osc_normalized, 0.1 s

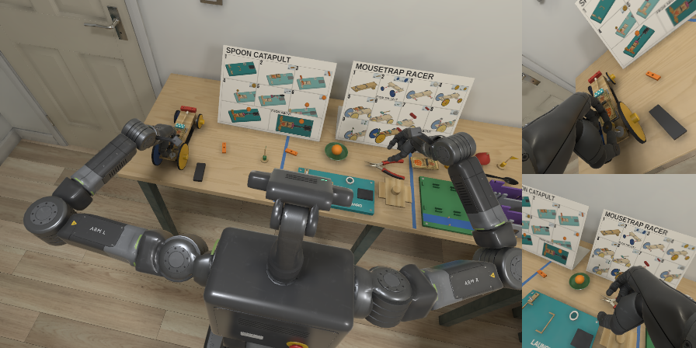R 516 -278 209, 0 41 -91, 100 0 0, 19, tips 15 23 124, 15 71 126, 6 43 74, -10 41 66, -22 40 59. L 458 441 108, 0 0 -100, -100 0 0, 8, tips 18 -30 107, 18 -62 108, 7 -45 62, -10 -43 56, -22 -42 51. Base. Camera -185 18 1023, 55 9 -83, 19 -98 2

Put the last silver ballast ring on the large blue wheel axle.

[0.000, 0.000, 0.000, 0.000, 0.000, 0.000, 0.61, 0.000, 0.000, 0.000, 0.000, 0.000, 0.000, 0.000, 0.000, 0.000, 0.000, 0.000, 0.000, 0.000, 0.000, 0.000, 0.000, 0.000, 0.000, 0.000, 0.000, 0.000, 1.00, 0.000, 0.000, 0.000, 0.000, 0.000, 0.000, 0.000, 0.000, 0.000, 0.000, 0.000, 0.000, 0.000, 0.000, 0.000, 0.000, 0.000, 0.000]
